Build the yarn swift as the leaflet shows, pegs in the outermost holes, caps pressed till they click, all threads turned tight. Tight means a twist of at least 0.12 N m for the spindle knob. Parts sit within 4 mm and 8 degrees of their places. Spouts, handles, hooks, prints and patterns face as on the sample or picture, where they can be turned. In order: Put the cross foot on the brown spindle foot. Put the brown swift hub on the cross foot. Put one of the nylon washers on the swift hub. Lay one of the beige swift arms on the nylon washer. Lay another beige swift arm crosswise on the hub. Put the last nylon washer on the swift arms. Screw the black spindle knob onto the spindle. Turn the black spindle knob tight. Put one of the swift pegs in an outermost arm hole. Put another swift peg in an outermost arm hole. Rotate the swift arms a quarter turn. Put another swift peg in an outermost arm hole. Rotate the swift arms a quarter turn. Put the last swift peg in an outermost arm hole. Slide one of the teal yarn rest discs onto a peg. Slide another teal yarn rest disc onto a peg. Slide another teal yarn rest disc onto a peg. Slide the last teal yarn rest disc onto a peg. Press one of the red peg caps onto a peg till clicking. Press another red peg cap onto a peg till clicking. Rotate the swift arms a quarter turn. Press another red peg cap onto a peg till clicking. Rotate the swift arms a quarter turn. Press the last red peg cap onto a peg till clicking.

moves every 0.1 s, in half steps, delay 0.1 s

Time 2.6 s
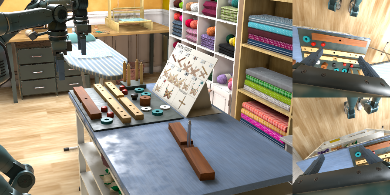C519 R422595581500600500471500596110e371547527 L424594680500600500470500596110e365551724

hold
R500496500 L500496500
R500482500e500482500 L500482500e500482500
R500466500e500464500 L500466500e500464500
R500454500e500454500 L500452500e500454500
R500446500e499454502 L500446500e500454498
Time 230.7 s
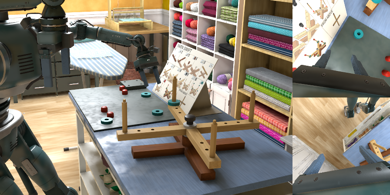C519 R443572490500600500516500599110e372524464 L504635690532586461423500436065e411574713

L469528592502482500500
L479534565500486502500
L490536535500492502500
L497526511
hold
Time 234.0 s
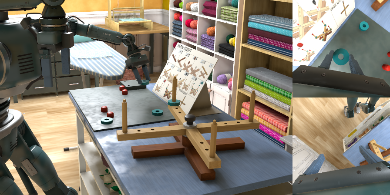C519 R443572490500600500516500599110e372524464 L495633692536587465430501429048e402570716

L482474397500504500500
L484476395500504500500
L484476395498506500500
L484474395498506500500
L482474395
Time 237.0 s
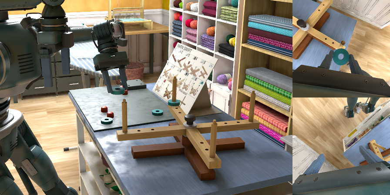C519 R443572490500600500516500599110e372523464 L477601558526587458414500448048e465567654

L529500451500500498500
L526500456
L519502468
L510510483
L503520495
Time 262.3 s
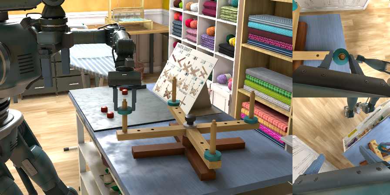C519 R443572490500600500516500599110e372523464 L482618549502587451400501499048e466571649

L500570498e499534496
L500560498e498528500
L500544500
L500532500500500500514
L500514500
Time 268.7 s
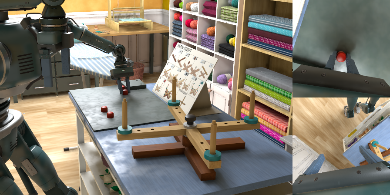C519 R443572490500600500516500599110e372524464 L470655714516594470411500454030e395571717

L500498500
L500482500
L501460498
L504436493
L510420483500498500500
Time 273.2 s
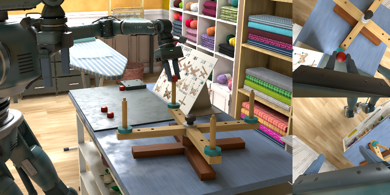C519 R442572490500600500516500599110e372523464 L527609620522592468419499441029e454567681

L500510500500500502509
hold
hold
L500496500
L500484500
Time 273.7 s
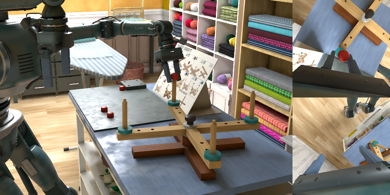C519 R443572490500600500516500599110e372523464 L527610620522592468419498441038e454567680

L500470500
L500454498502500500500
L501448496
L504460491506500500500
L503476487509500502500
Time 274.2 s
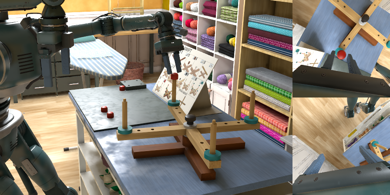C519 R443572490500600500516500599110e372523464 L527599619522593470420499441038e455563678

L502490491507500502500
hold
hold
L500500500500500500462
hold
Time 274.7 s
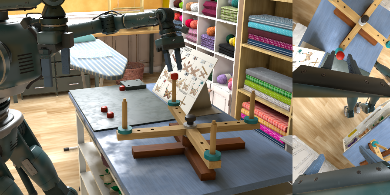C519 R443572490500600500516500599110e372523464 L527598618520594473420500441035e457561676

hold
hold
hold
hold
hold
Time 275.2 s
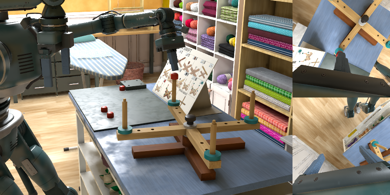C519 R443572490500600500516500599110e372523464 L527598617520594473420500441000e457561676

hold
L500510502
L500520502498500499500
L500524506496500499500
L498522509493500498500
L498522507491500498500
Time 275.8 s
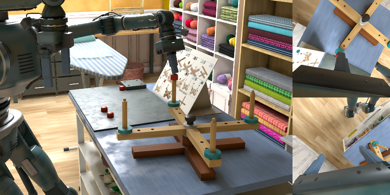C519 R443572490500600500516500599110e372523464 L527602618521593471420500441000e455564678

L498524507494500500500
L499534504496500501500
L501542504496500501500
L499552504497500503500
L499560504499500502500
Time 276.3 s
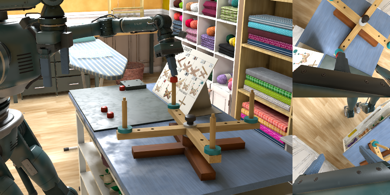C519 R442572490500600500516500599110e372523464 L527604620524590464420498441000e453567682

L499570504499500504500
L499576504
L499578502
L500576502
hold
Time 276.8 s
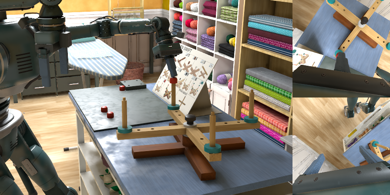C519 R441572490501600500516500599110e372523464 L527605620527588461420498441000e452568684

hold
L500552500509502510500
L501532498513502511500
L502510493513500511500
L502492491513500509500
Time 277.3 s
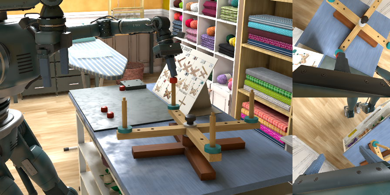C519 R442572490500600500516500599110e372524464 L527604620524590464419498441000e454566681

L502488491512500505500
L504488491509500502500
L502486491506500500500
L502486493506500500500
L501478496
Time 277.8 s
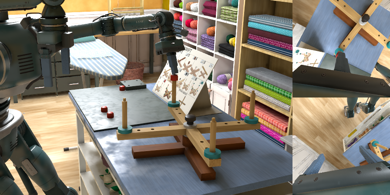C519 R443572490500600500516500599110e372523464 L527601618521593471419500441000e456564677

L496466499502502500500e499476496
L470462505500508500500
L443470512500516502500
L422502518500518502500
L414534518500518500540
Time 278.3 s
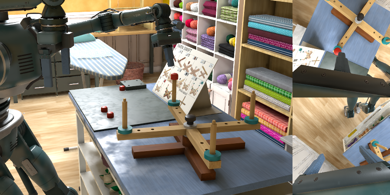C519 R443572490500600500516500599110e372524464 L521593619519594472416501446000e454559680

L410556518498518500540
L412560520499516502540
L414564519499514502536
L416564519500514500500
L416566519500514500500
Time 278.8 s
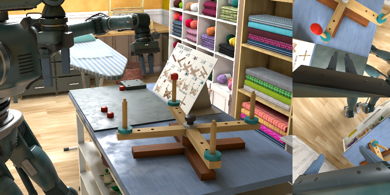C519 R443572490500600500516500599110e372524464 L498606623515594469409500459027e441566696

L419566520498512500500
L419566520499512502500
L419566522500512502500
L419566522500514500500
L421566524500514500500
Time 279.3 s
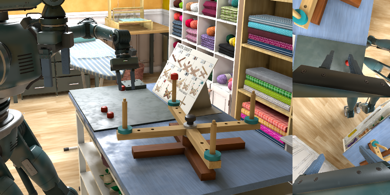C519 R443572490500600500516500599110e372524464 L474626629511594467404501471045e422573709

L429568522500512502500
L443568518500510502500
L464558511500508500500
L483544506
L494526501
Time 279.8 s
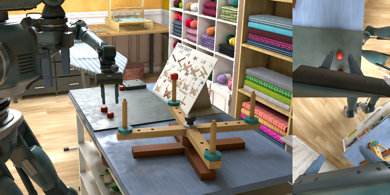C519 R443572490500600500516500599110e372524464 L459642634507594466402500480045e414575713

hold
hold
hold
L503512505
L506524509
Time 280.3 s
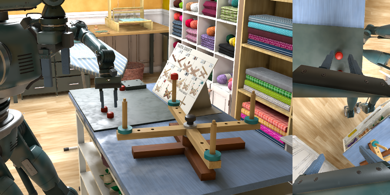C519 R443572490500600500516500599110e372524464 L459644634507594466402500480045e414575713

L506534507
L503538503
L500536502
L500530500e513502495
L500518500
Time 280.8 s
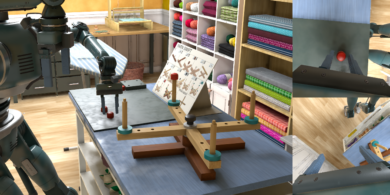C519 R443572490500600500516500599110e372524464 L460654635507594466402500480045e416577712

hold
hold
L500500500502500501460
L500500500502500501460
L500500500500500500460
